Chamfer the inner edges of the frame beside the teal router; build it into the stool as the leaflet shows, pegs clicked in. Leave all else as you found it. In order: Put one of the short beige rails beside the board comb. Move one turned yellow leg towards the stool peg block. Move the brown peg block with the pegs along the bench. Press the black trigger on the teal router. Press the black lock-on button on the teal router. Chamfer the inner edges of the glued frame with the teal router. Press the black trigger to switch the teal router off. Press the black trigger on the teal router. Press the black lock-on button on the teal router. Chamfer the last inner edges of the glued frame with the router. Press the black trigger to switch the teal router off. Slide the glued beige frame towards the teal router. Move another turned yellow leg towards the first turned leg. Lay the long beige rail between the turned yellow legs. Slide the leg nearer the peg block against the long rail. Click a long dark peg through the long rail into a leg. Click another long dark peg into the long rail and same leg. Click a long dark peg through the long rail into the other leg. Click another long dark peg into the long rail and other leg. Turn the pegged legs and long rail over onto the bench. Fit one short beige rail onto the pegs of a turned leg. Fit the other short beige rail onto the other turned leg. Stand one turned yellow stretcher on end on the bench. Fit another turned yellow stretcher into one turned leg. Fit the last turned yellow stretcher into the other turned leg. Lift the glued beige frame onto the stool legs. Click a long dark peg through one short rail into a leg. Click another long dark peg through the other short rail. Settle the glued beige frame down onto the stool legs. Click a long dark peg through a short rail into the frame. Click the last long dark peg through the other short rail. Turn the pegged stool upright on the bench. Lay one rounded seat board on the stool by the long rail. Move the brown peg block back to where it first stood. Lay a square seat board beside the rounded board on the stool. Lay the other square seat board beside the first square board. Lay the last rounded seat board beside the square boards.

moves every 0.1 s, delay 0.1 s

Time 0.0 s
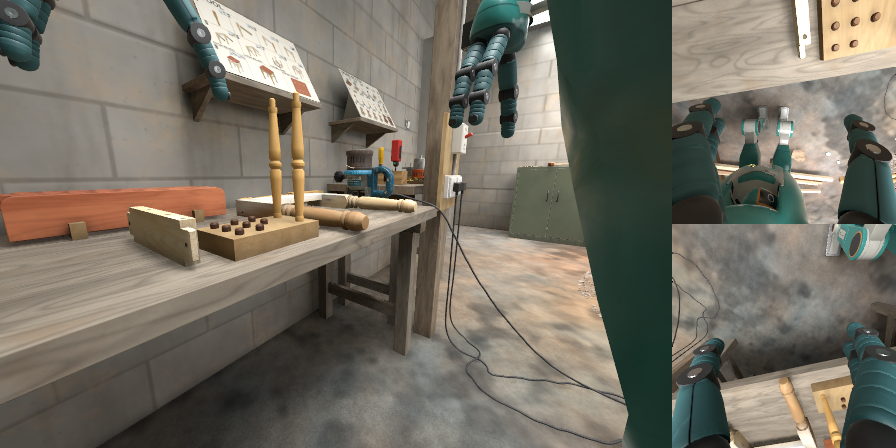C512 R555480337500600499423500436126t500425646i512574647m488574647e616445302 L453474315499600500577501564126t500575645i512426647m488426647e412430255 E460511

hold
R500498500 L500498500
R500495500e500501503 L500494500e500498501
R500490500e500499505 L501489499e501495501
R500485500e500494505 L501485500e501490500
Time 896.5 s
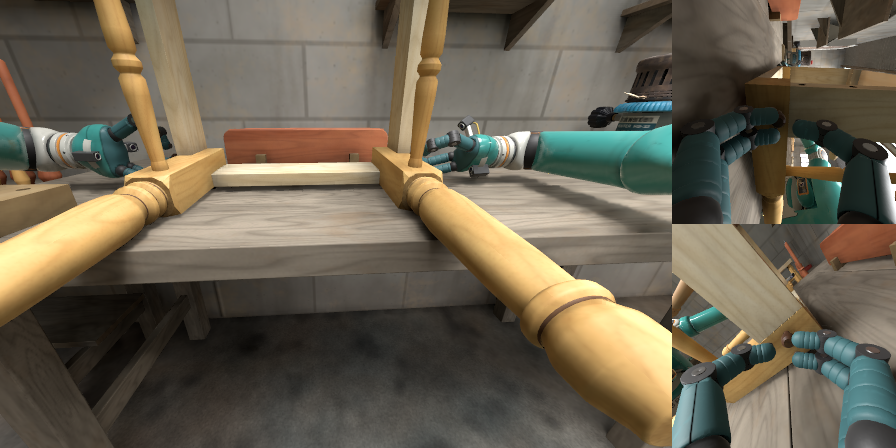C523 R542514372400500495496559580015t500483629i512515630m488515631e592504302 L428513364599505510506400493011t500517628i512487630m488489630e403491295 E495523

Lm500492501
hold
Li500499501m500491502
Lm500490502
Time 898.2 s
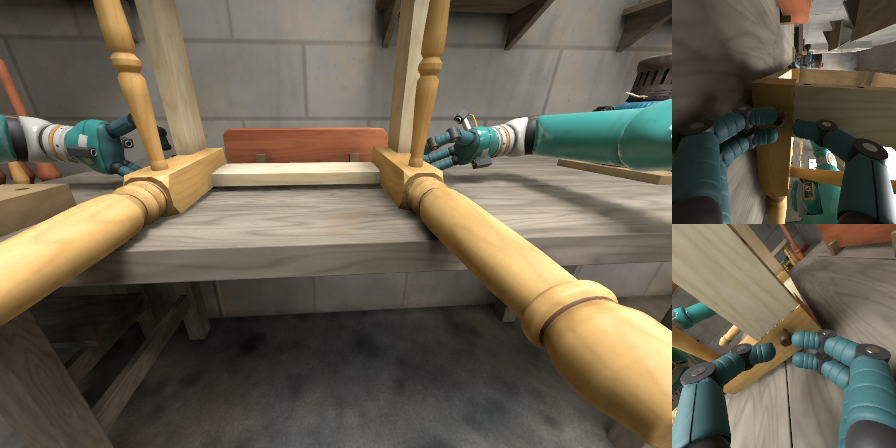C523 R542513373402515489500560580015t500483629i512515630m488515631e592497306 L428514364598516513517402494014t500517628i512486631m488487631e396497286 E495523

hold
L497510498499500499500
Lm500489501
hold
Rt500504500i500497500m500497500 Lt500497501i500504500m500497501
Rt500506500i500495500m500495500 Lt500495501i500505500m500504500
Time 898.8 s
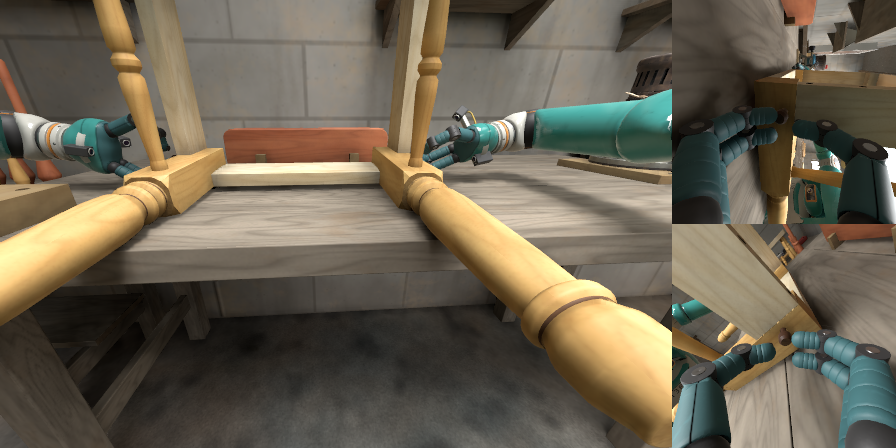C523 R542513373402517488501560580015t500483629i512515630m488515631e592496306 L427514364597518514519402494014t500517628i512486631m488486631e395498285 E495523

Li500505500m500505500
Rt500504500i500495500m500495500 Lt500496501i500505500m500505500
Rt500503500i500495500m500495500 Lt500496500i500505500m500503500
Rt500503500i500495500m500495500 L501505499t500496500i500505500
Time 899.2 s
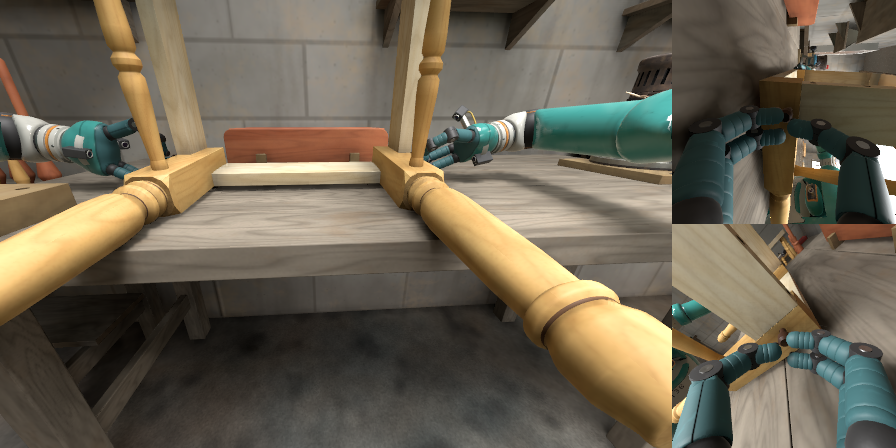C523 R542513373402517488501560580004t500489629i512510631m488510631e592496306 L426515363597518514519402494001t500511630i512492631m488495630e395498285 E495523

Rt500503500i500495500m500495500 Lt500496500i500503500
Rt500504500 Lt500498500i500501500m500499501
Rt500501499i500499499m500498499 Lt500497497i500503498m500502499
R499500500t500506496i500494497m500494497 Lt500491493i500508495m500506496
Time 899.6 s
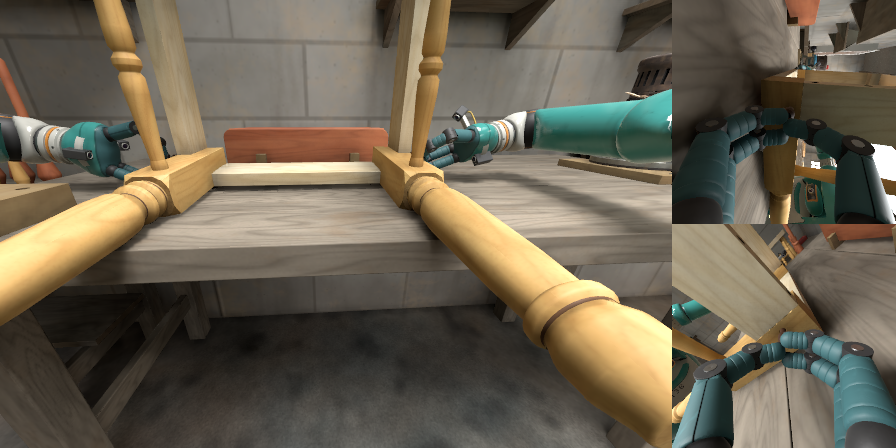C523 R542513373402517488501560580000t500493629i512505631m488505631e592496306 L426516363597518514519402495000t500508630i512496631m488497630e395498285 E495523

Rt500512491i500490493m500489493 L502503500t500486489i500513492m500511493
R498500500t500516488i500486491m500487491 L503502500t500488492i500510494m500508494
R497500500t500511492i500490494m500490494 L504502500t500494497i500504498m500504498
R494501499t500505498i500495498m500496498 L506502500t500499500i500500501m500499500
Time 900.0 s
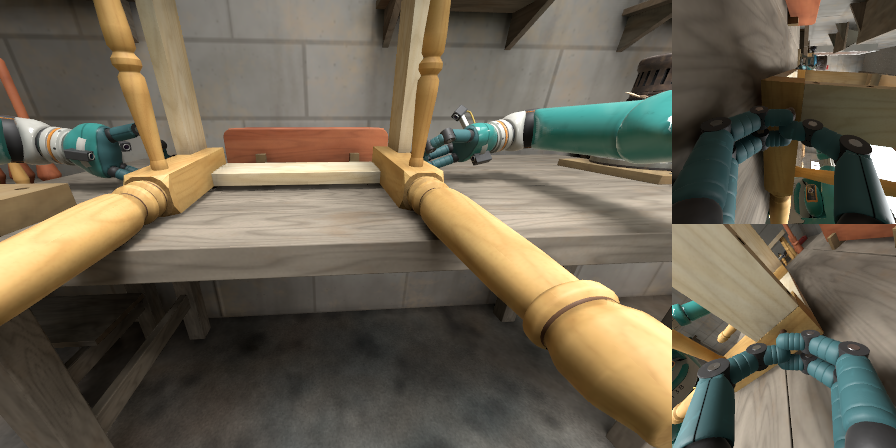C523 R541513373402517488501560580000t500498626i512501628m488501628e592496306 L427516363597518514518402495000t500504627i512500628m488500628e395498285 E495523

R492501499t500500501i500500501m500499500 L508502500t500502502i500497502m500497502
R490500499t500497501i500502501m500502501 L510502500t500503501i500497501m500496501
R489500499t500497502i500503501m500503501 L513502501t500501500i500500499m500499500
R489501499t500503498i500497498m500498498 L512503501t500493495i500506495m500505496
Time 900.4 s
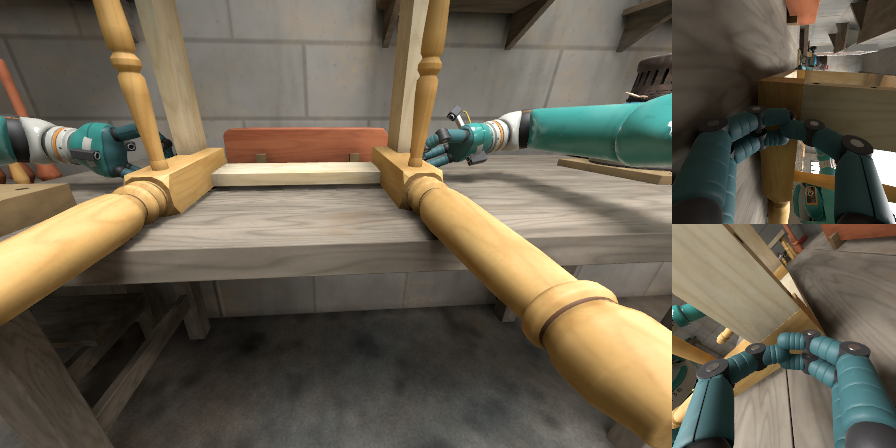C523 R539513372402518488501560580000t500496626i512502629m488502629e592497305 L430516363597518514519402495000t500505627i512497630m488498629e395500284 E495523

R488501499t500509495i500492495m500492495 L511503501t500488492i500511493m500510493
Rt500513492i500488493m500489493 Lt500488492i500511493m500510493
Rm500489494 Lt500489494i500510495m500509495
Rt500511494 L507502501
